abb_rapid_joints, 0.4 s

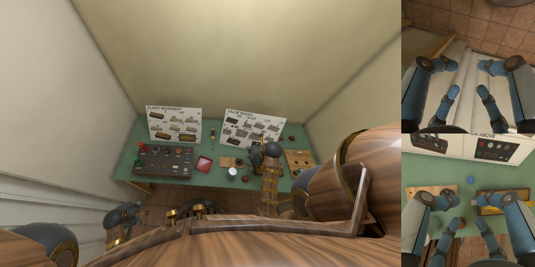R joints 8 -24 17 137 5 -97 130, 373 -422 172, 26 -15 -96, -86 -48 -16, 50, tips 0 -35 179, 35 0 179, 0 35 179, -34 0 179. L joints 4 -47 15 129 4 -72 28, 213 391 35, 15 16 -98, -72 -66 -22, 59, tips 0 40 179, 39 0 179, 0 -39 179, -39 0 179. Torso joints 560. Base. Camera 99 -13 991, 53 -10 -84, -19 -98 0
T_ROB_R: MoveAbsJ [8.4,-23.8,17.4,136.9,5.1,-96.8,130.1], vmax, fine, tool0;
T_ROB_R: g_MoveTo 49.7;
T_ROB_R: Set_thumb [0.0,-34.7,178.6];
T_ROB_R: Set_index [35.4,0.0,178.7];
T_ROB_R: Set_middle [0.2,34.6,179.1];
T_ROB_R: Set_ring [-34.4,0.0,178.9];
T_ROB_L: MoveAbsJ [4.4,-46.5,14.6,128.6,3.9,-72.4,28.1], vmax, fine, tool0;
T_ROB_L: g_MoveTo 59.5;
T_ROB_L: Set_thumb [0.0,39.8,179.0];
T_ROB_L: Set_index [39.3,0.0,178.7];
T_ROB_L: Set_middle [0.0,-39.3,179.0];
T_ROB_L: Set_ring [-39.3,0.0,179.0];
Set_torso [559.9];
Set_base [0.0,0.0,0.0];

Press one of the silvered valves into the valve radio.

T_ROB_R: MoveAbsJ [17.9,-17.8,24.2,132.1,5.3,-101.0,142.0], vmax, fine, tool0;
T_ROB_R: g_MoveTo 49.5;
T_ROB_R: Set_thumb [0.0,-34.1,178.6];
T_ROB_R: Set_index [35.2,0.0,178.7];
T_ROB_R: Set_middle [0.2,35.1,178.3];
T_ROB_R: Set_ring [-34.3,0.0,178.9];
T_ROB_L: g_MoveTo 59.9;
T_ROB_L: Set_thumb [0.0,39.9,179.0];
T_ROB_L: Set_index [39.7,0.0,179.2];
T_ROB_L: Set_middle [0.0,-39.6,179.1];
T_ROB_L: Set_ring [-39.7,0.0,179.1];
